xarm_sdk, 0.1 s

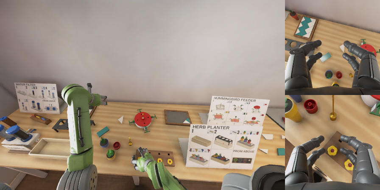R 333 8 60, 52 35 -78, 56 -83 0, 38, tips 18 -27 147, 18 27 146, -18 28 146, -18 -27 146. L 569 259 334, 64 8 -77, 13 -99 0, 54, tips 18 35 147, 18 -35 147, -18 -36 147, -18 36 147. Base. Camera 116 -4 767, 76 -4 -65, -5 -100 0
right.set_servo_cartesian([332.9, 8.2, 60.0, 179.7, -38.8, 34.1])
right.set_gripper_position(259)
right.move_thumb(18.4, -27.3, 147.0)
right.move_index(18.4, 27.2, 146.5)
right.move_middle(-18.4, 27.5, 146.2)
right.move_ring(-18.4, -27.4, 146.4)
left.set_servo_cartesian([569.2, 258.7, 334.1, 179.7, -40.0, 7.9])
left.set_gripper_position(361)
left.move_thumb(18.4, 34.7, 146.7)
left.move_index(18.4, -34.9, 146.7)
left.move_middle(-18.4, -36.1, 147.0)
left.move_ring(-18.4, 36.3, 147.0)
base.move(0.0, 0.0, 0.0)

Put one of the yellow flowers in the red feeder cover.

right.set_servo_cartesian([332.6, 8.4, 50.0, 179.7, -38.8, 34.2])
right.set_gripper_position(261)
right.move_index(18.4, 27.0, 146.6)
right.move_middle(-18.4, 27.5, 146.3)
right.move_ring(-18.4, -27.3, 146.4)
left.set_servo_cartesian([569.0, 258.9, 334.2, 179.7, -40.0, 7.9])
left.set_gripper_position(364)
left.move_thumb(18.4, 34.9, 146.7)
left.move_index(18.4, -35.2, 146.7)
left.move_middle(-18.4, -36.6, 147.0)
left.move_ring(-18.4, 36.9, 147.1)
base.move(0.1, 0.1, 0.0)
